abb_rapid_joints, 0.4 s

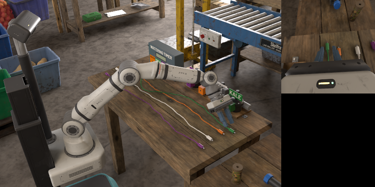R joints 24 44 63 -40 58 76, 692 -411 884, 8 -64 -77, -99 -13 0, 28. Torso joints 289. Base. Camera -128 -1329 1834, 33 77 -54, 90 -43 -7
MoveAbsJ [23.7,43.6,62.6,-40.4,57.7,76.1], vmax, fine, tool0;
g_MoveTo 28.1;
Set_torso [289.0];
Set_base [0.0,0.0,0.0];

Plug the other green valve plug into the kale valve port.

MoveAbsJ [24.7,46.6,61.1,-41.0,56.0,76.9], vmax, fine, tool0;
Set_base [0.1,0.0,0.0];
